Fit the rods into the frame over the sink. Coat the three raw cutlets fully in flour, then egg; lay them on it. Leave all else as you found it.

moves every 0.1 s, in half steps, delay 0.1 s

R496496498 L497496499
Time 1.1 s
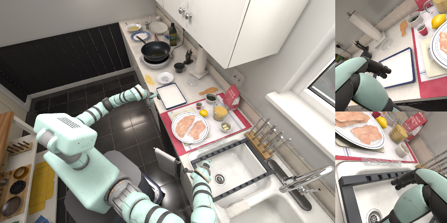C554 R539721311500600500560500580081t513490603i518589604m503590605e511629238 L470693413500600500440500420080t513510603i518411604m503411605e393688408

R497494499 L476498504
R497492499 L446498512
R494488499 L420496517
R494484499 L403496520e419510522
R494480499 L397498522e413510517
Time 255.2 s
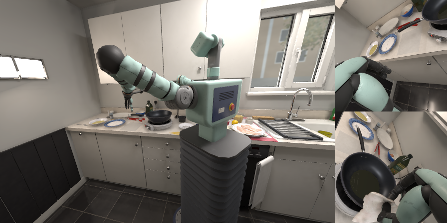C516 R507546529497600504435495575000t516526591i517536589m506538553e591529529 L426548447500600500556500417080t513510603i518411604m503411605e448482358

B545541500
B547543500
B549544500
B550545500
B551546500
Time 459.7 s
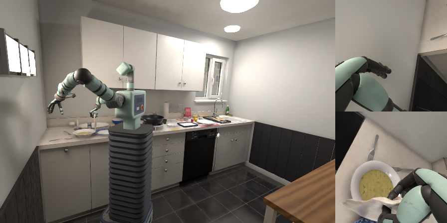C510 R314598657517598501402517495000t514526591i517536589m506538552e377561715 L300563537500600500597500478080t513510603i518411604m503411605e377496485

hold
hold
hold
hold
R492520502499498503500
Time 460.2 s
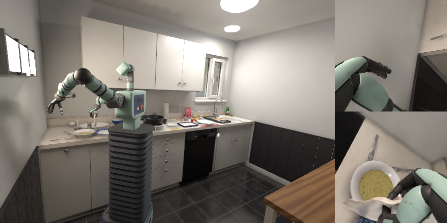C510 R314598657517598501402517495000t514526591i517536589m506538552e377561715 L300563537500600500597500478080t513510603i518411604m503411605e377496485

R477544502500498504500
R459552502500500509500
R445552500498500514500
R440554500496500515500
R443554501495500513500
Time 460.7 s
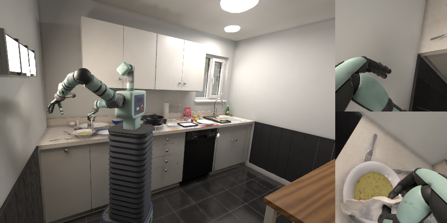C510 R305610658511599500401511495000t514526591i517536589m506538552e377568710 L300563537500600500597500478080t513510603i518411604m503411605e377496485

R449556500494500510500
R456560501490502507500
R459562502487502506500
R461560503486500502500
R464560504485500501500
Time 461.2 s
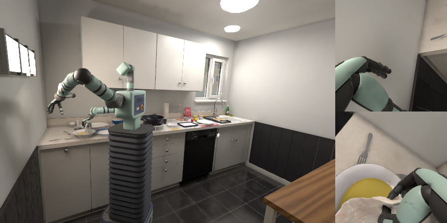C510 R290627657505600492400504495000t514526591i517536589m506538552e374576701 L300563537500600500597500478080t513510603i518411604m503411605e377496485

R469558504486502502500
R481544502487502502500
R495530503492500502500
R504524503492500502500
R508522503492500502500
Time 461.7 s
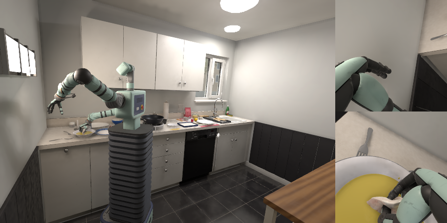C510 R283641658505598481400504495000t514526591i517536589m506538552e371579693 L300563536500600500597500478080t513510603i518411604m503411605e377496485

R510518502496500500500
R510514502503500496500
R509508500516498492500
R510502498530496488500
R511498495536494487500
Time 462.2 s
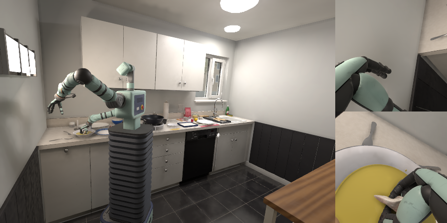C510 R285646658508598483400507494000t515526591i517536589m506538552e371581691 L300563537500600500597500478080t513510603i518411604m503411605e377496485

R512498497540494486500
R512498497541494485500
R512498497540494486500
R510498498532494489500
R508498498523496493500
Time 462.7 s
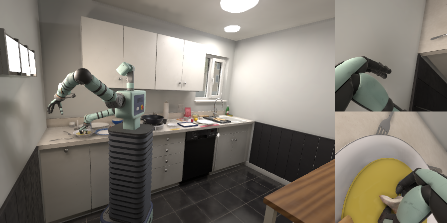C510 R287646658521596519403523494000t514526591i517536589m506538552e364577682 L300563536500600500597500478080t513510603i518411604m503411605e377496485

R507498501514498496500
hold
hold
hold
hold
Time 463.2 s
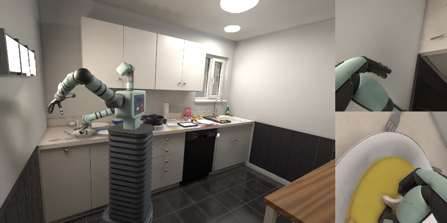C510 R288646658525592531404528495000t514526591i517536589m506538552e363576679 L300563537500600500597500478080t513510603i518411604m503411605e377496485

hold
hold
R503498501
hold
hold
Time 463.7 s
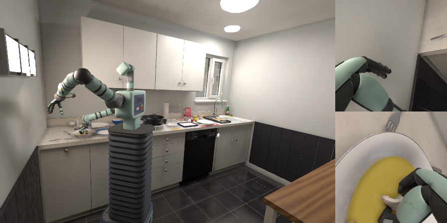C510 R288646658525592531404528495000t514526591i517536589m506538552e363576678 L300563536500600500597500478080t513510603i518411604m503411605e377496485

R501498502499500503500
R495496503493500512500
R488494503484500523500
R483494506476500534500
R478494506471502538500
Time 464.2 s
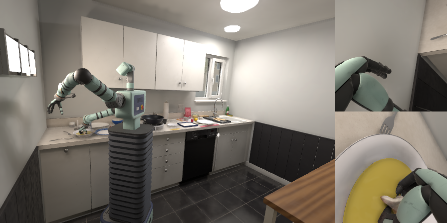C510 R286646658516595525402518494000t514526591i517536589m506538552e365577682 L300563536500600500597500478080t513510603i518411604m503411605e377496485

R478494504474500534500e521510530
R475492503479500530500
R474492501482500526500
R474490501484500523500
R476478500490502516500
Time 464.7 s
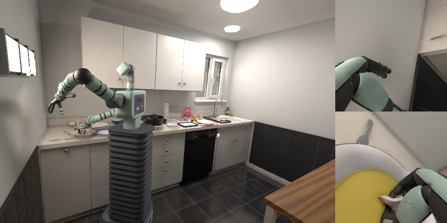C510 R278644658487599504401487493000t514526591i517536589m506538552e370580689 L300563537500600500597500478080t513510603i518411604m503411605e377496485

R479466499
R481460498497500504500
R482456500
R487450500
R494446501
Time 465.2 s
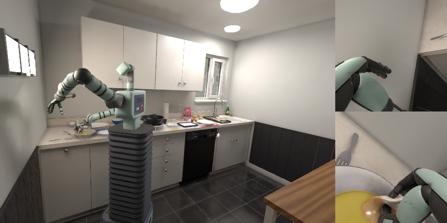C510 R271636657479598499402479495000t515526591i517536588m506538552e368578689 L300563537500600500597500478080t513510603i518411604m503411605e377496485

R501442502502500499500
R510440502501500497500e497474526
R517438503500500496500
R522436505499500494500
R527436505499500494500
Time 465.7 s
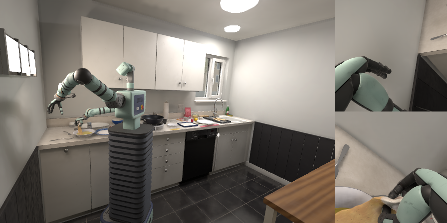C510 R272621657481598499402481495000t515526591i517536588m506538552e367572695 L300563537500600500597500478080t513510603i518411604m503411605e377496485

R529438504500500491500
R529438506500500491500
R528438507500500491500
R524446504500500491500
R520456504
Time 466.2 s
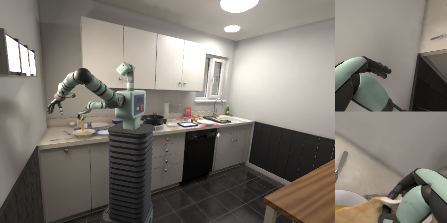C510 R279604658488599499401488495000t515526591i517536589m506538552e368565703 L300563537500600500597500478080t513510603i518411604m503411605e377496485

R514472502501498497500
R507488501
R504494503499500498500
hold
hold
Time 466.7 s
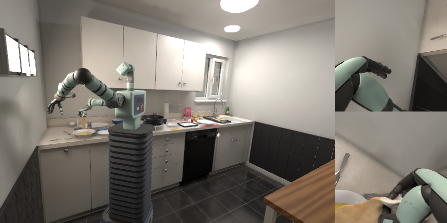C510 R282598658491600500401491494000t515526591i517536589m506538552e368562705 L300563537500600500597500478080t513510603i518411604m503411605e377496485

hold
hold
hold
hold
hold
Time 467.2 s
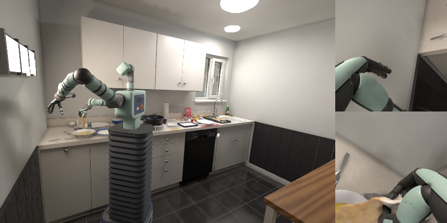C510 R282598659491600499401491495000t514526591i517536589m506538552e368562705 L300563537500600500597500478080t513510603i518411604m503411605e377496485

hold
hold
hold
hold
hold
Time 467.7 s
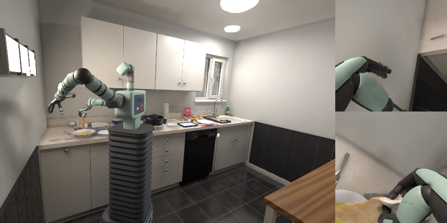C510 R282598658491600499401491495000t515526591i517536589m506538552e368562705 L300563537500600500597500478080t513510603i518411604m503411605e377496485

hold
hold
hold
hold
hold
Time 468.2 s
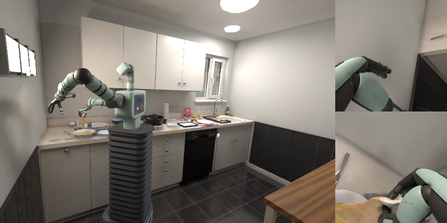C510 R282598659491600499401491495000t514526591i517536589m506538552e368562705 L300563537500600500597500478080t513510603i518411604m503411605e377496485

hold
hold
hold
hold
hold
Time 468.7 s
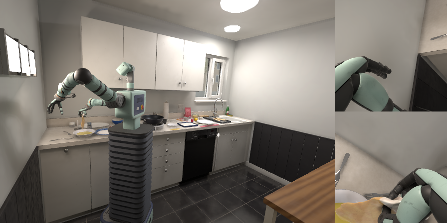C510 R282598659491600499401491495000t514526591i517536589m506538552e368562705 L300563537500600500597500478080t513510603i518411604m503411605e377496485

hold
hold
hold
hold
hold
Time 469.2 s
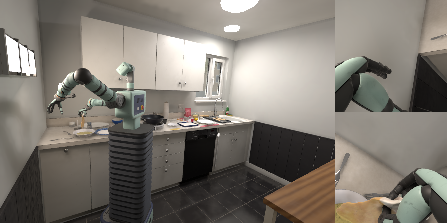C510 R282598659491600499401491495000t514526591i517536589m506538552e368562705 L300563537500600500597500478080t513510603i518411604m503411605e377496485

hold
hold
hold
hold
hold
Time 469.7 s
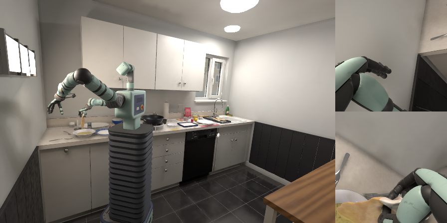C510 R282598659491600499401491495000t514526591i517536589m506538552e368562705 L300563537500600500597500478080t513510603i518411604m503411605e377496485

hold
hold
hold
hold
hold
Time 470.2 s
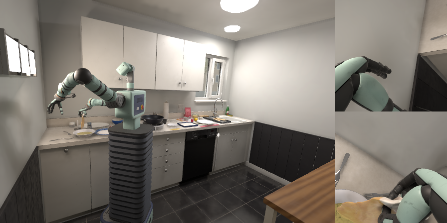C510 R282598659491600499401491495000t514526591i517536589m506538552e368562705 L300563537500600500597500478080t513510603i518411604m503411605e377496485

hold
hold
hold
hold
hold
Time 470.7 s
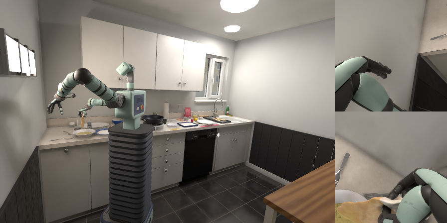C510 R282598659491600499401491495000t514526591i517536589m506538552e368562705 L300563537500600500597500478080t513510603i518411604m503411605e377496485

hold
hold
hold
hold
hold
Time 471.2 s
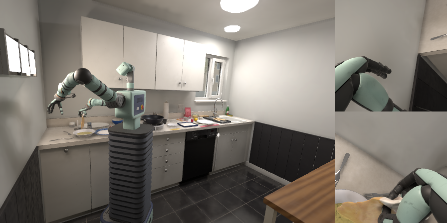C510 R282598659491600499401491495000t514526591i517536589m506538552e368562705 L300563537500600500597500478080t513510603i518411604m503411605e377496485

hold
hold
hold
hold
hold
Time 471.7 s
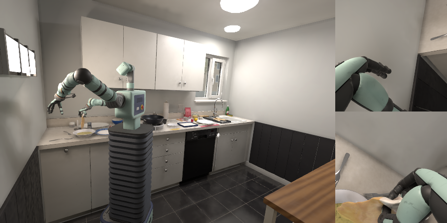C510 R282598659491600499401491495000t514526591i517536589m506538552e368562705 L300563537500600500597500478080t513510603i518411604m503411605e377496485

hold
hold
hold
hold
hold
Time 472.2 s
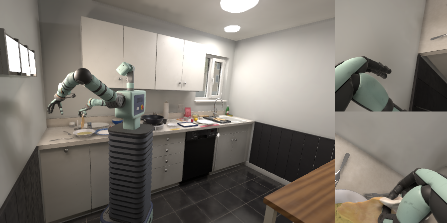C510 R282598659491600499401491495000t514526591i517536589m506538552e368562705 L300563537500600500597500478080t513510603i518411604m503411605e377496485

hold
hold
hold
hold
hold
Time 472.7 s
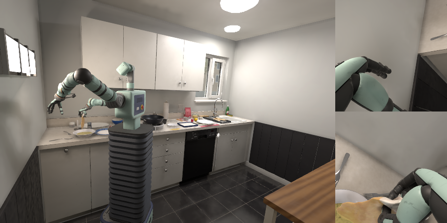C510 R282598659491600499401491495000t514526591i517536589m506538552e368562705 L300563537500600500597500478080t513510603i518411604m503411605e377496485

hold
hold
hold
R528500502501500493500e506494513
R555504505501500488500e513492523
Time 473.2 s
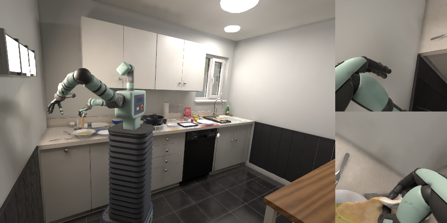C510 R282598659491600499401491495000t514526591i517536589m506538552e368562705 L300563537500600500597500478080t513510603i518411604m503411605e377496485

R565506507502500486500
R568504508501500484500
R568506508500500482500
R568508508500500482500
R561516507501500484500
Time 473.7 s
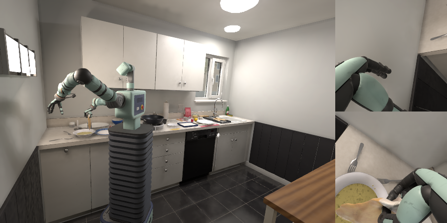C510 R299601660504600500400504495000t514526591i517536589m506538552e374561712 L300563537500600500597500478080t513510603i518411604m503411605e377496485

R548524504501500484500
R528534502501500488500
R505544502
R485548501500500500500
R471548499498500505500
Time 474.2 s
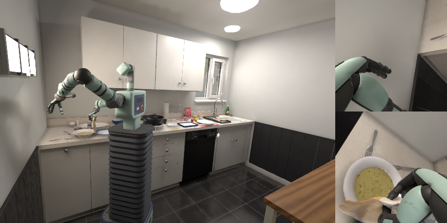C510 R309609661515599501401515495000t514526591i517536589m506538552e378563714 L300563537500600500597500478080t513510603i518411604m503411605e377496485

R463550497498500510500
R462550498499500512500
R462550498501500511500
R462550498501502511500
R464550499499502512500
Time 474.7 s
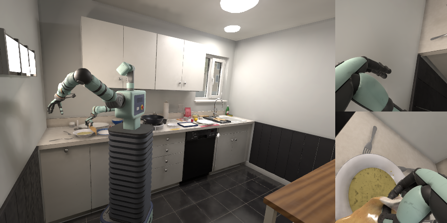C510 R298624660509600501401509495000t514526591i517536589m506538552e376571707 L300563537500600500597500478080t513510603i518411604m503411605e377496485

R464552499498500510500
R464552499500500509500
R469548499500500509500
R482538500
R494526501
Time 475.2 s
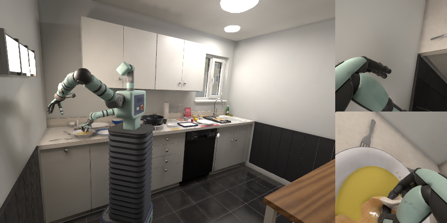C510 R288639659502600500400502495000t514526591i517536589m506538552e373578697 L300563537500600500597500478080t513510603i518411604m503411605e377496485

R501520502
R505518502501500502500
R507518501
R507518501
hold
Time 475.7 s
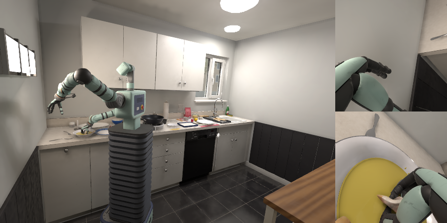C510 R287646659500600500400500495000t514526591i517536589m506538552e373580694 L300563537500600500597500478080t513510603i518411604m503411605e377496485

hold
hold
hold
R502506504t501508496i501495497m500500501
Rt500500499i499509502m500500503
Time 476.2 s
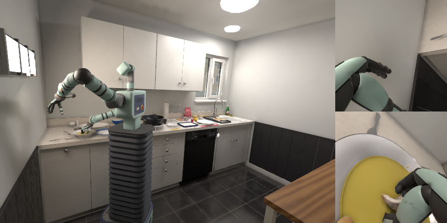C510 R287647659501600500400501495000t515526591i517537588m506538552e373580694 L300563536500600500597500478080t513510603i518411604m503411605e377496486

R501504502500500500500t498489501i496525504m500499505
R499504503499500498500t497485501i496527503m500499506
R499504503t497484501i496527501m499500506
R499504503502500499500t498486500i498513500m499500507
R499504503502500499500t500489500i499505500m499500508
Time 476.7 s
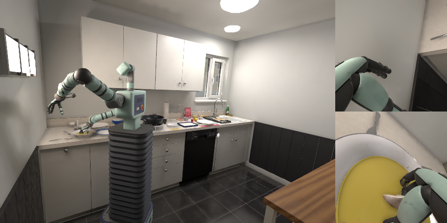C510 R286647659502600500400502495022t512516590i513563592m505537558e372580693 L300563536500600500597500478080t513510603i518411604m503411605e377496486

R501504502t501492499i500499500m500499507
R501504502499500498500
Rm500499499
R502504504t502498499m500500497
R499504503500500500500t502499498m500500496
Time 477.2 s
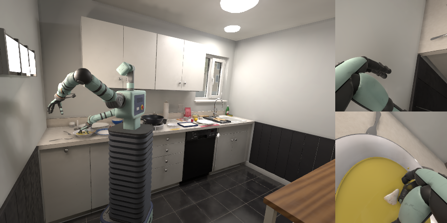C510 R285647659504600500400504495032t512508591i513568592m505537566e370579691 L300563536500600500597500478080t513510603i518411604m503411605e377496485

R499504503t502500498
R499504503499500498500
R499504503t501500498i500501500
R498504501t501500498
R498504501502502499500t501500498
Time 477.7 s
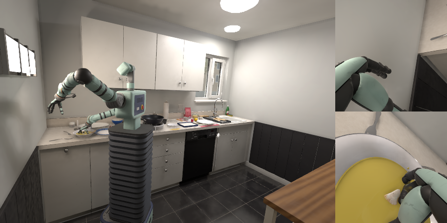C510 R284647659505600500400505495030t513509591i513567591m505537563e369578690 L300563536500600500597500478080t513510603i518411604m503411605e377496486

Rt501500498
R501504502500500500500t500500498
Rt500500498i500502501
hold
hold
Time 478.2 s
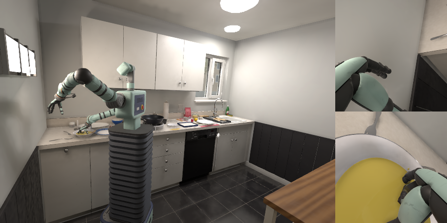C510 R284647659506600501400506495028t513511590i513567591m505537562e368578689 L300563536500600500597500478080t513510603i518411604m503411605e377496486

R504504503499500498500t500505500i500496501
hold
R504504503500500496500
R505502502502500495500i500495500
R506502504500500496500t501503500i501495500
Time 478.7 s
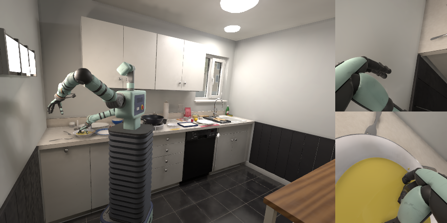C510 R284647659508600500400508495024t513514590i514563591m505537562e368578689 L300563536500600500597500478080t513510603i518411604m503411605e377496486

R506504504499500494500t501503500
R505502502501500493500i500496501
R505502502501500493500t500503500i500496501
Rt500504500i500496501
R507504501500500496500t500505500i500496501
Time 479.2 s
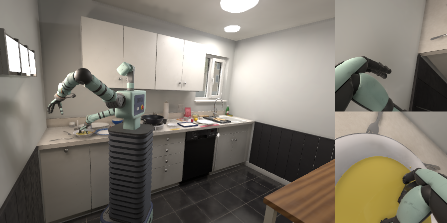C510 R285647659514599501401514495018t514516590i514558591m505537562e366577687 L300563536500600500597500478080t513510603i518411604m503411605e377496486

R508504503i500496501
R508502503t501505500i501496501
Ri501496501
R508502503t501505500i501496500
Ri500495500
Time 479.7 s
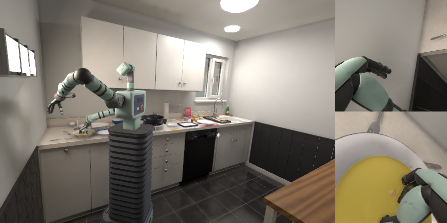C510 R285647659515599501401515495012t514520590i515553591m505536562e367577688 L300563536500600500597500478080t513510603i518411604m503411605e377496486

Rt501505500
R505500502t500503500i500496500
Rt500499500i500495500
hold
Ri501495500
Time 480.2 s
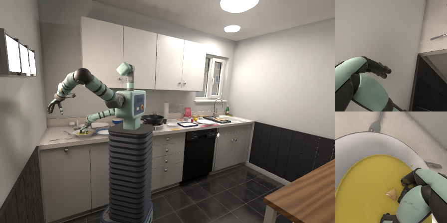C510 R286647659516599501401516495007t514523591i515549592m505536562e367577688 L300563536500600500597500478080t513510603i518411604m503411605e377496485

Ri501495500
Ri501495499
Ri500495499
Ri500495498
Rt500501500i500499499
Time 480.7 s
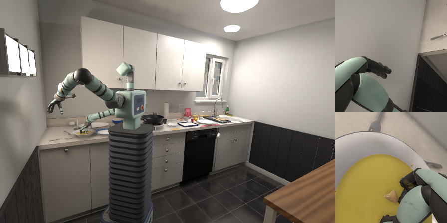C510 R286647659516599501401516495006t514522590i516543592m505536562e367577688 L300563536500600500597500478080t513510603i518411604m503411605e377496485

Rt500507498i501495496m500500499
Rt501511496i502491494m500500497
Rt501513495i502489492
Rt501512495i502490493m500500497
Rt501512495i502490493m500500497
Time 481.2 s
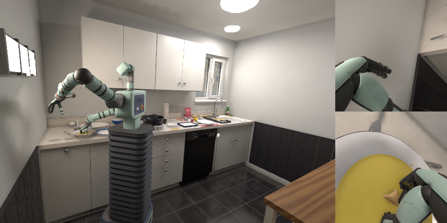C510 R286647659516599501401516495000t514526589i517539589m505536559e367577688 L300563536500600500597500478080t513510603i518411604m503411605e377496485

Rt502512495
Rt502513495i502490494m500500498
Rm500500498
R503498501m500500498
R503488501t502514494m500500498
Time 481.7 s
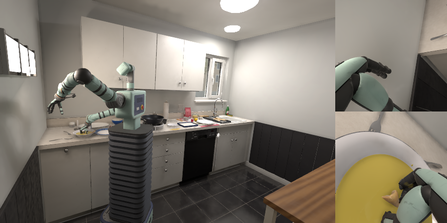C510 R286647659516599501401516495000t514527590i517538589m505537556e367577688 L300563536500600500597500478080t513510603i518411604m503411605e377496485

R504474503m500501498
R501462502500500504500
R498454501499500507500i502490492e500482524
R498448501499500507500
R498442501500500509500
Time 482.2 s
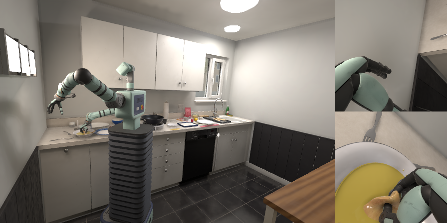C510 R286640659513599501401513495000t514528591i517538590m505538553e368575693 L300563537500600500597500478080t513510603i518411604m503411605e377496485

R496440502499500512500
R496440502498500510500
R498438501500500509500
R500436500500500509500
R505436502499500507500
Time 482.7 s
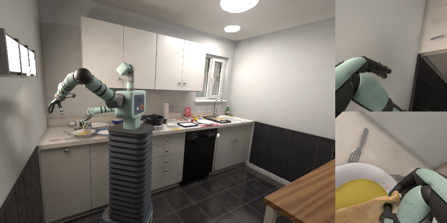C510 R284624659504600501400504495000t514528591i517538590m505538553e369570699 L300563537500600500597500478080t513510603i518411604m503411605e377496485

R507434501499500507500
R508432503499500507500
R510432502498500505500
R507438501500500504500
R507450501500500504500
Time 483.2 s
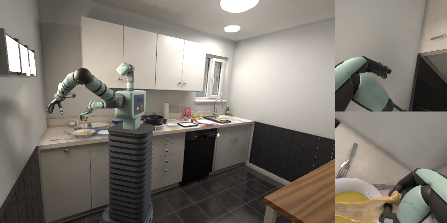C510 R285607659497600500400497495000t514528591i517538590m505538553e370564706 L300563537500600500597500478080t513510603i518411604m503411605e377496485

R504468500
R503484501
hold
hold
hold
